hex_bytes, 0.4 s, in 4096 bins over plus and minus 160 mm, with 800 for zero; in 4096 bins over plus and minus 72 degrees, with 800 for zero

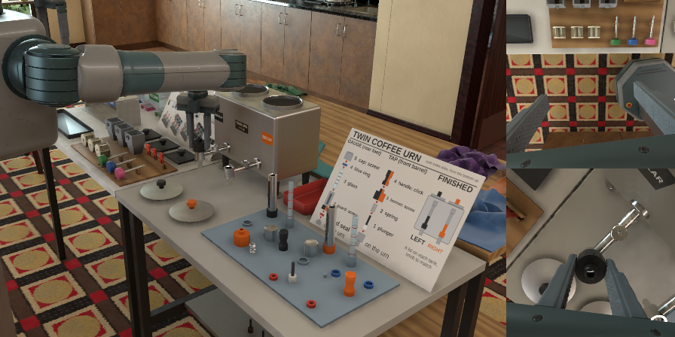R -171 653 1656, 0 100 1, 95 0 -30, 42. L -650 359 1811, 0 100 0, 71 0 -71, 128. Base. Camera 790, 0 41 91, 100 -1 0

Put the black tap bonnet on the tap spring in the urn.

8037F9827800800800BF4800800800800800800000800800800
